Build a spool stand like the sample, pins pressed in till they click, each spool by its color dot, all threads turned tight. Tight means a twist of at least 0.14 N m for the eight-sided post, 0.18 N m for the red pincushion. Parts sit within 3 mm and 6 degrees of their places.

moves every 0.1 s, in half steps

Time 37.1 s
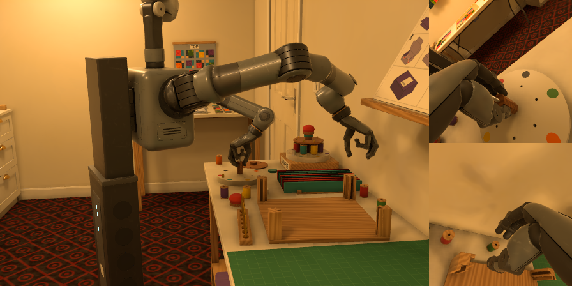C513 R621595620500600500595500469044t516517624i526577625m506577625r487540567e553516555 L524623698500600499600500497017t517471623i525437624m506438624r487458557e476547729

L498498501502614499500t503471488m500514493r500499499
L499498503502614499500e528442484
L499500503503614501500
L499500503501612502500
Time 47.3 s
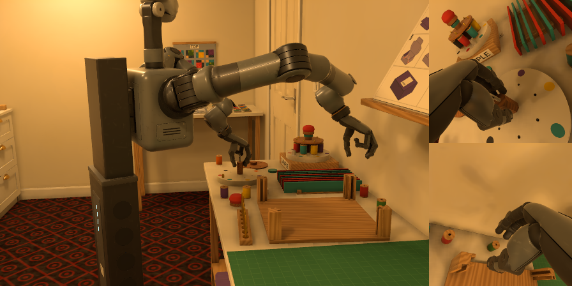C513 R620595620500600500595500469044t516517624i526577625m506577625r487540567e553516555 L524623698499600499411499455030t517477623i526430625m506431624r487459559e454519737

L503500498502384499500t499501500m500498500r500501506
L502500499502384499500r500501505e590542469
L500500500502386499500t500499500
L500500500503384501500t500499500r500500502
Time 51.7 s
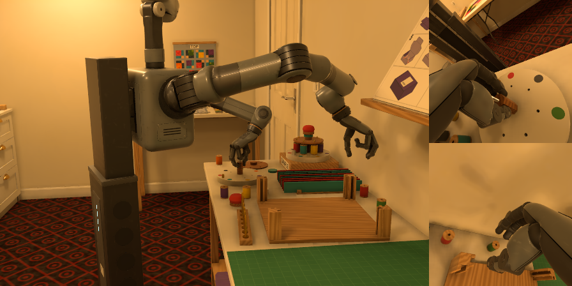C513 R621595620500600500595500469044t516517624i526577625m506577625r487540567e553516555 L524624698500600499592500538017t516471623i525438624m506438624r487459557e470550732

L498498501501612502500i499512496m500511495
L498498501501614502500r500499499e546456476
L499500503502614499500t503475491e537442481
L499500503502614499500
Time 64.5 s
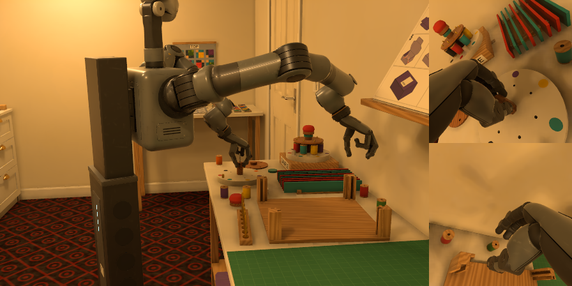C513 R621595620500600500595500469044t516517624i526577625m506577625r487540567e553516555 L524624696500600500403500476013t523467622i525439623m506436623r486457557e453516737

Lt496465482i499514494m500518491
Lt496473488i499511496m500514494
L503500505500500500500t498490497i500504499m500505498
L503500505500498500500t500501500i500499500m500499500
Lt500501500
R501500502 L500496504t500501500i500498500m500498500e499490498
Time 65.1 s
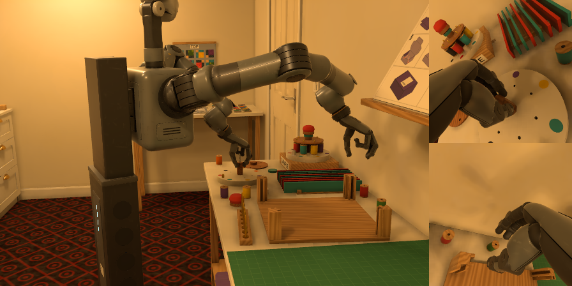C513 R621595620500600500595500469044t516517624i526577625m506577625r487540567e553516555 L524624696500600500403500475018t523470623i525437623m506435624r486457557e453516737

L500472504t499501499i500498500m500498500
L501442502t498506499i501494500m500495500r500501501
L502408499t496507500i501492501r500501505
L502394492500498500500t495506501i500494501m500497501r500501505
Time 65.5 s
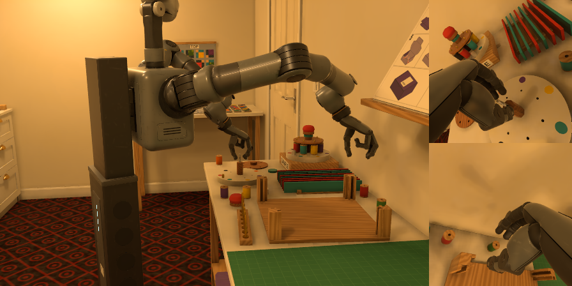C513 R621595620500600500595500469044t516517624i526577625m506577625r487540567e553516555 L524613697500600500403500475028t521475622i526431624m506430624r487458558e447509736

L509418479500480500500t496502501i500498501r500501505
L514456469500460500500r500501505e544474484
L518486467500446500500r500501504e584482474
L519502468500438500500r500500503
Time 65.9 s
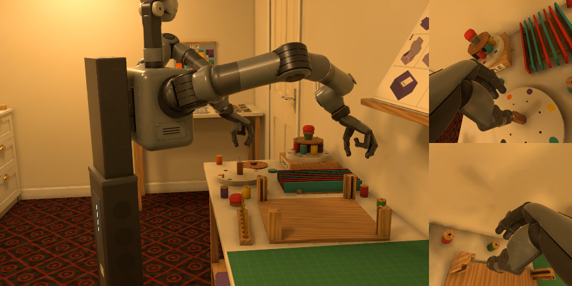C513 R621595620500600500595500469044t516517624i526577625m506577625r487540567e553516555 L527601692500600500413500451032t517477623i526429624m506429625r487460565e452503732

L518512467500432500500
L517516462500432500500r500500501
L518520459501432502500
L520520458503432501500
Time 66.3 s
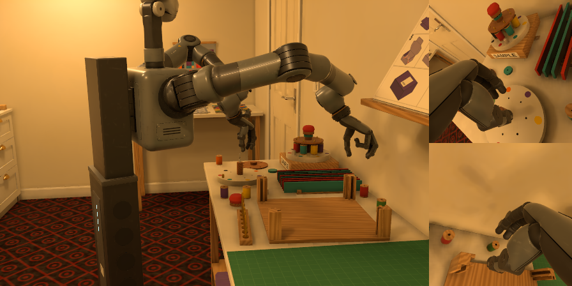C513 R621595620500600500595500469044t516517624i526577625m506577625r487540567e553516555 L530604684500600500447499415032t517477623i526429624m506429625r487460567e476507724

L520520458502432499500e586534441
L520520458500432500500
L520520458500432500500
L519522461502432499500
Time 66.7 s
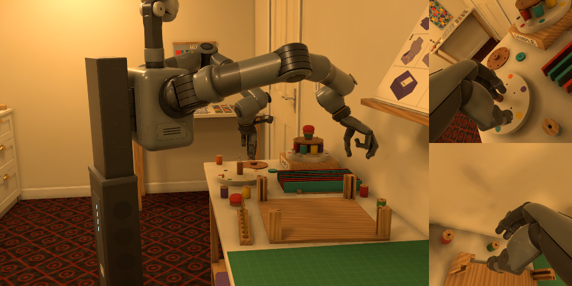C513 R621595620500600500595500469044t516517624i526577625m506577625r487540567e553516555 L535608675499600500496500400032t517477623i526429624m506429625r487460567e492516712

L519522461501432497500
L520520458499434498500
L520520458499434498500
L520520458500432500500
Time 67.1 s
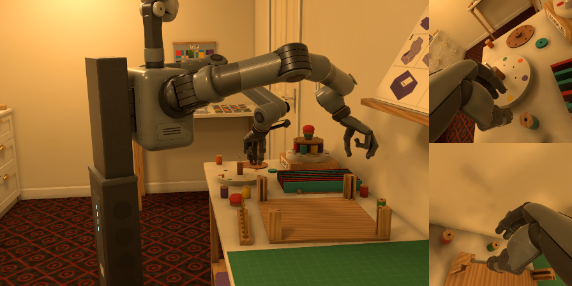C513 R621595620500600500595500469044t516517624i526577625m506577625r487540567e553516555 L539613666500600500545500411032t517477623i526429624m506429625r487460567e501527702

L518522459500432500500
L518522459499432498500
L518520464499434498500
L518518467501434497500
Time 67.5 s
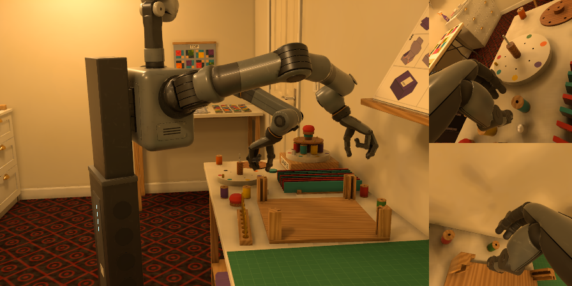C513 R621595620500600500595500469044t516517624i526577625m506577625r487540567e553516555 L543617657499600500583500444032t517477623i526429624m506429625r487460567e505538694

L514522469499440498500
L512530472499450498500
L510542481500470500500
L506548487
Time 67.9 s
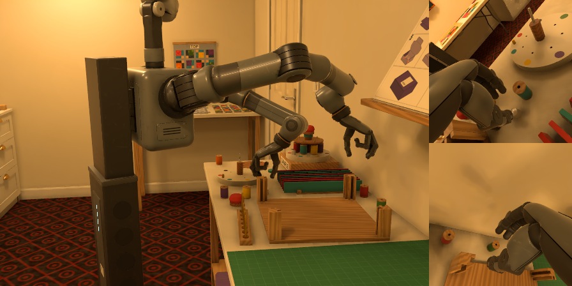C513 R621595620500600500595500469044t516517624i526577625m506577625r487540567e553516555 L546624652499600500597501477032t517477623i526429624m506429625r487460567e505547688

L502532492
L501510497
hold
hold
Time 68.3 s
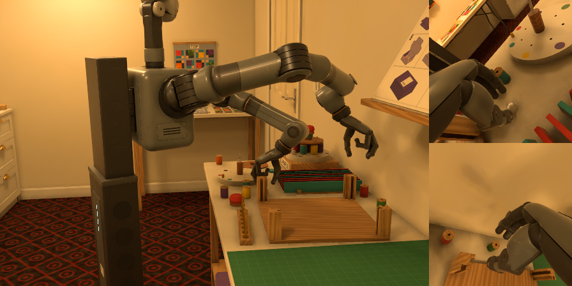C513 R621595620500600500595500469044t516517624i526577625m506577625r487540567e553516555 L546628650499600500597501477032t517477623i526429624m506429625r487460567e505550686

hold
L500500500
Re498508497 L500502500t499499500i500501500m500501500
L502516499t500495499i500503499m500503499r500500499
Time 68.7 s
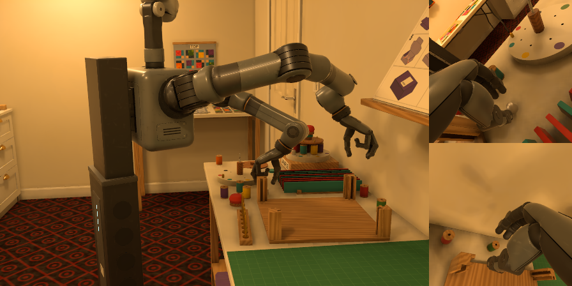C513 R621595620500600500595500469044t516517624i526577625m506577625r487540567e553516555 L546628650500600500597500477032t517477623i526429624m506429625r487460567e505550686

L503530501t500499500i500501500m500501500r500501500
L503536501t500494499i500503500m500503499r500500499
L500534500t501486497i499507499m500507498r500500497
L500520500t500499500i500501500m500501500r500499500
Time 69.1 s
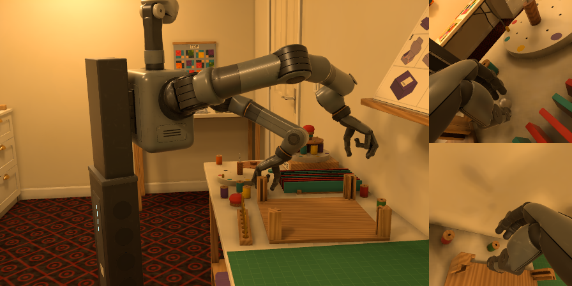C513 R621595620500600500595500469044t516517624i526577625m506577625r487540567e553517555 L547635651499600500597501477020t517470622i525434624m506434623r487460565e505554684

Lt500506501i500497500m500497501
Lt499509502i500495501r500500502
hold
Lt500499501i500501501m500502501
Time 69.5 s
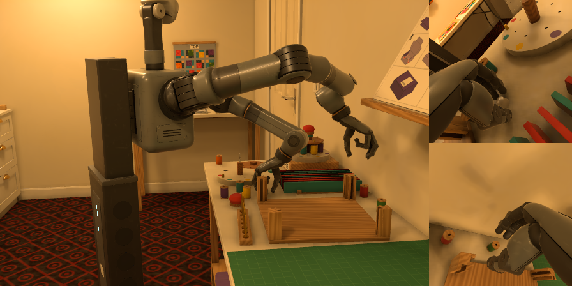C513 R621595620500600500595500469044t516517624i526577625m506577625r487540567e553517555 L547636651499600500597501477028t517475623i526430625m506431624r487460567e505555683

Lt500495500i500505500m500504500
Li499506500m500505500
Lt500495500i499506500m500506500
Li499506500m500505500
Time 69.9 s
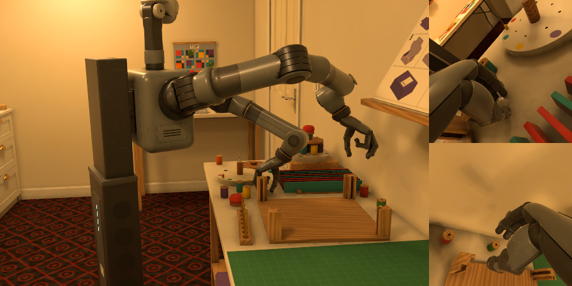C513 R621595620500600500595500469044t516517624i526577625m506577625r487540567e553517555 L547636651500600500597500477016t517470623i525437625m506437625r487460567e505555683

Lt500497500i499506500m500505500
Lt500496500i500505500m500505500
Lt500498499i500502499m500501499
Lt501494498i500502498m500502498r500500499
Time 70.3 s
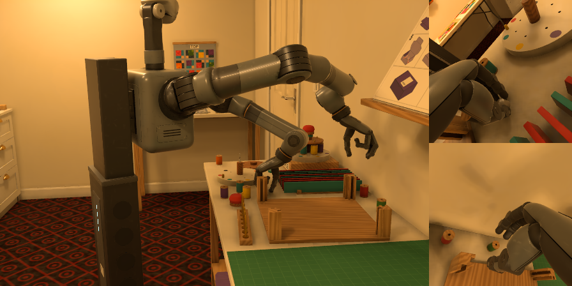C513 R621595620500600500595500469044t516517624i526577625m506577625r487540567e553517555 L547636651500600500597500477012t517469624i525441625m506440625r487460567e505555683

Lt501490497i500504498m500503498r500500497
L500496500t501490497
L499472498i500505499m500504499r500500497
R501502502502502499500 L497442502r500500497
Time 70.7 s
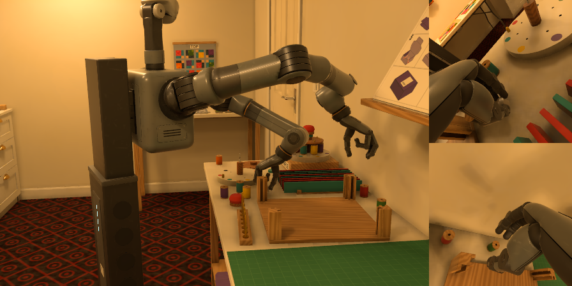C513 R621595620500600500595500469044t516517624i526577625m506577625r487540567e553517555 L547632651500600500597500477010t517467623i525441625m506440625r487460563e505554684

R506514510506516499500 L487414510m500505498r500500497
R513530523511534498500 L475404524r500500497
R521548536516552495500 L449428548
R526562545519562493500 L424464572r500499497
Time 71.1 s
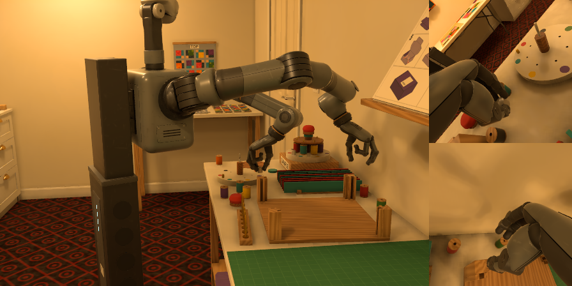C513 R624603626503600509582503443044t517517624i526577625m506577625r487540567e556521563 L539615657501600500597500477010t517467623i525441625m506440624r487460560e503542698

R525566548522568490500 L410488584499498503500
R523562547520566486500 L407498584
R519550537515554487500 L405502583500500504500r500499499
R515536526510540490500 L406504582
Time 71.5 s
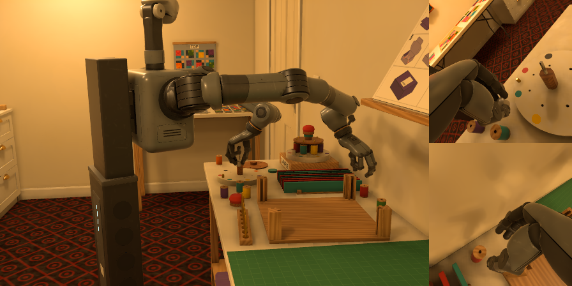C513 R630615635517597518550507414044t517517624i526577625m506577625r487540567e558534581 L519615675500600500597500477010t517467623i525441625m506440624r487458557e489538719

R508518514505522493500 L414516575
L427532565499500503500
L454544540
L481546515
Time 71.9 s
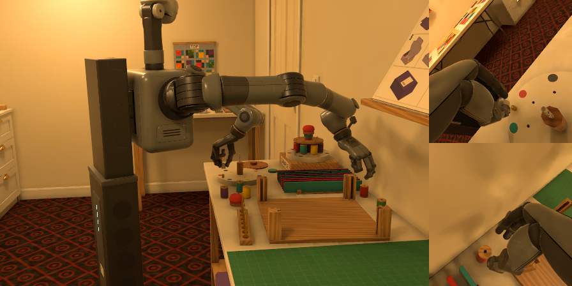C513 R630616637520596518545507411044t517517624i526577625m506577625r487540567e557537586 L507622687499600499597501477010t517467623i525441625m506440624r487458557e475537730

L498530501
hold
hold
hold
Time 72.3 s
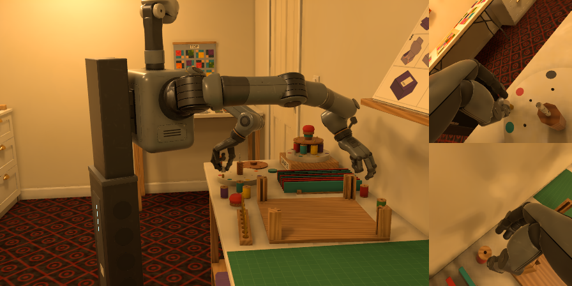C513 R630616636520596518545507411044t517517624i526577625m506577625r487540567e557537586 L507624687499600500597501477010t517467623i525441625m506440624r487458557e476539730

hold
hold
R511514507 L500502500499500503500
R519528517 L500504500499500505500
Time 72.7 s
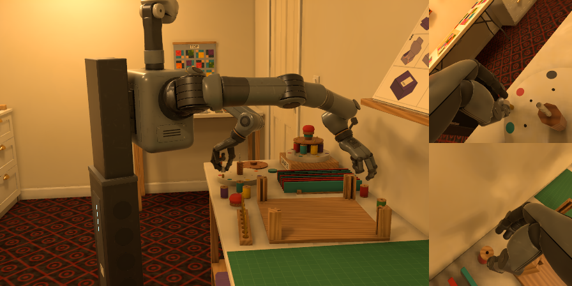C513 R632618637520596518545507411044t517517624i526577625m506577625r487540567e557538587 L507624687497600499597502477010t517467623i525441625m506440624r487458557e476539730

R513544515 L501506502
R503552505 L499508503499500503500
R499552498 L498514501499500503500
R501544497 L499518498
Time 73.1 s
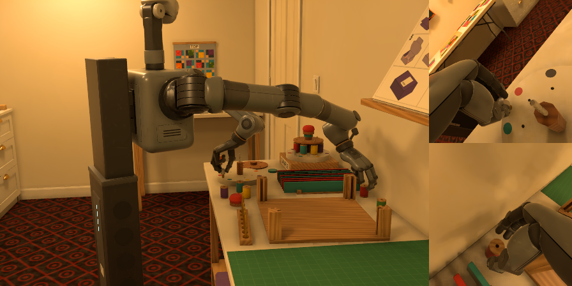C513 R633628639520596518545507411044t517517624i526577625m506577625r487540567e554546593 L506627687495600499597505477010t517467623i525441625m506440624r487458557e477541729

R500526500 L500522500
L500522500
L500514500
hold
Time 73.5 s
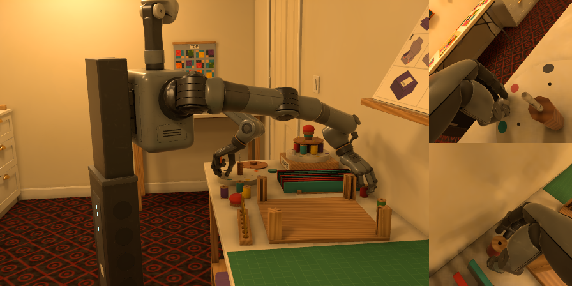C513 R633631639520596518545507411044t517517624i526577625m506577625r487540567e554549595 L507631687495600499597505477010t517467623i525441625m506440624r487458557e478543728

hold
hold
Rt500504500i500497500m500497500 L500500500500498500500t500494499i500504499m500504499r500499499
Rt500510500i499491500m500491500 Lt500498500i500501500m500501500r500500499
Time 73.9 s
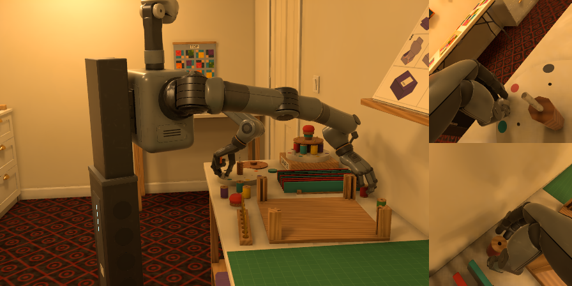C513 R633631639520596518545507411040t517518624i526575625m506576625r487540567e554549595 L507631687495600499597505478011t517467623i525441625m506440625r486457557e478543728

Rt500513500i499488500m500488500 L500500500500498500500t500501500i500499500m500499500r500501500
Rt500512500i499488500m500487500 L500496500i500499500m500499500r500501501
Rt501504499i500498499m500498499 L500472500t500502500i500498500m500498500
Rt501507497i500498498m500499498r500500498 L499450498t500502500i500497500m500497500
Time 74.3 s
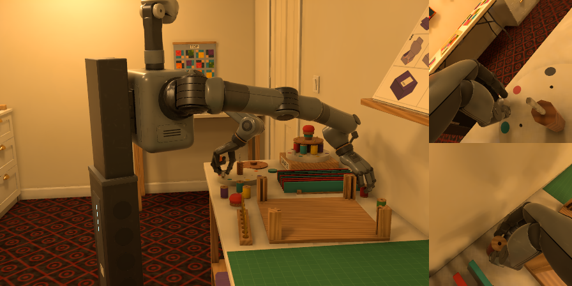C513 R633631639520596518545507411025t517526624i525567625m506567625r487540567e554549595 L507627687495600499598504478015t517469623i525439625m506438625r487458557e477542729

Rt501511496i500497498m500498497r500500497 L499460498t500506500i501493500m500493500r500500501
R500496500i500495499 Lt500505500r500501505
R500472500t501508498i500494499m500496499r500500497 Lt500503500r500502506
R500442500r500500497 Lm500499500r500501506
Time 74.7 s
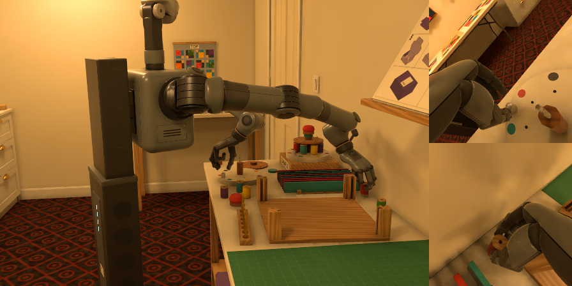C513 R633627639520596518545507411023t517528623i525568625m506567624r487540563e554547594 L507623687495600499597505478026t517474623i525432625m506432625r487460562e476540730

R500410500r500500497 Lr500500505
R497390499r500500497
R482386492
R460398486499506503500r500501497
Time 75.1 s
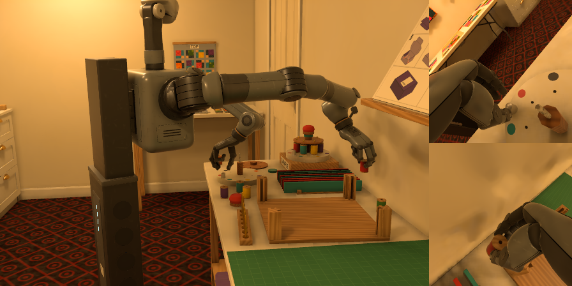C513 R630604638521596518545507411023t517528623i525568624m506567624r487540559e557533586 L507623687495600499597505478026t517474623i525432625m506432625r487460566e476540730

R430438475499526503500
R408474468500546500500
R394498464498552501500r500501499
R386504462499550503500 L501492497500498500500
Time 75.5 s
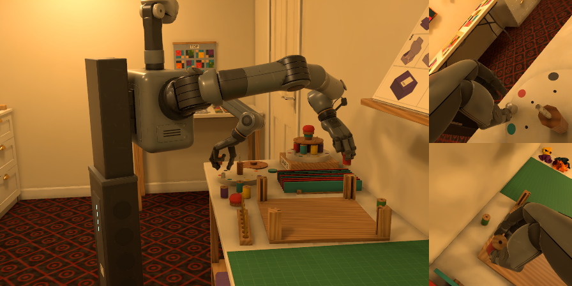C513 R611599631525596511516507402023t517528623i525568624m506567624r487542557e557524577 L507623687495600499598505478026t517474623i525432625m506432625r487460566e476540730

R382506460499548503500e499486466 L501460478500490500500
R382504460498546501500 L504428454501480497500
R382504460499548503500e500494484 L505426425501462495500e511474491
R382506460499548503500e499504466 L506446406503448494500
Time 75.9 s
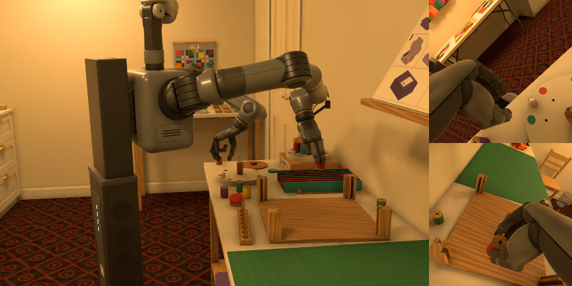C513 R586599622527596502482507402023t517528623i525568624m506567624r487542557e556521570 L508610675498600499600502499026t517474623i525432625m506432625r487460566e477536729

R384506459499548503500 L507464415504452495500
R384506459499548503500 L504478435501464497500
R385504460499548503500 L502490464499482498500
R383504461499548503500 L500496488500494500500
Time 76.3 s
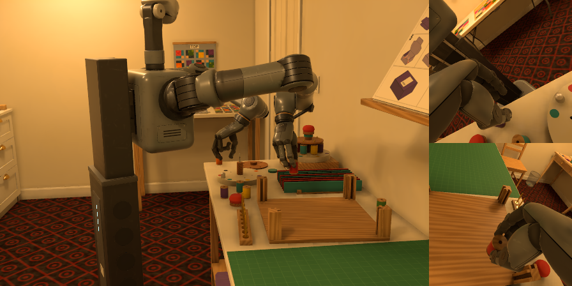C513 R561600612526596494450508414023t517528623i525568624m506567624r487542557e556523560 L509606663500600500598500520026t517474623i525432625m506432625r487460566e480535727

R383506461499548503500
R382506460499548503500e490504459
R385504460499548503500e489502460
R387504461499548503500e487504454
